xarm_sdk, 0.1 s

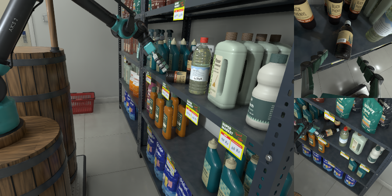R 7 715 945, 35 54 -76, 87 -50 4, 95. Camera 937 311 1130, -89 29 -34, 29 95 4
arm.set_servo_cartesian([7.4, 714.8, 944.7, 177.1, -40.1, 61.9])
arm.set_gripper_position(700)

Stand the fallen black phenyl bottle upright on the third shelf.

arm.set_servo_cartesian([23.1, 742.7, 931.1, 175.0, -31.2, 62.6])
